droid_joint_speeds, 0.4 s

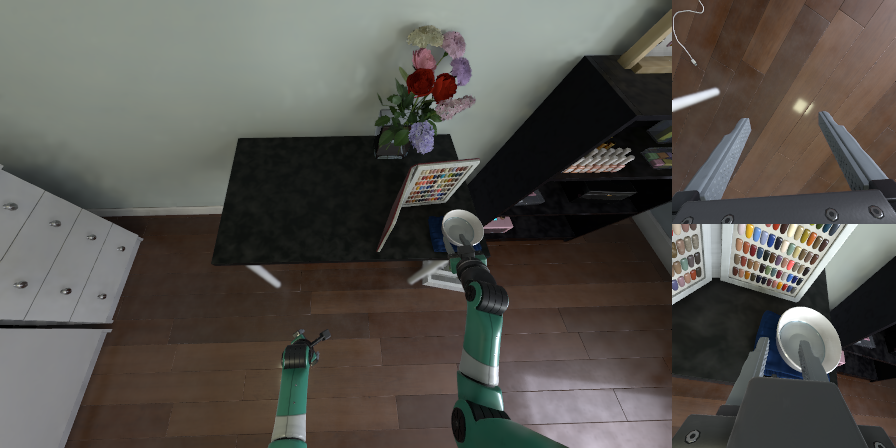R joints 41 -9 113 2 -50 -27, 316 -469 855, 62 -51 -60, -39 -86 33, 35. L joints -24 9 49 1 -53 125, 261 77 597, 8 -6 -100, -98 -20 -7, 80. Torso joints 288. Camera 254 -28 1503, 38 -19 -90, -45 -89 0

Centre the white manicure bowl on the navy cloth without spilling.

[0.00, -0.02, 0.02, 0.00, 0.00, 0.00, 0.57, 0.00, 0.00, 0.00, 0.00, 0.00, 0.00, 0.00, 0.000]
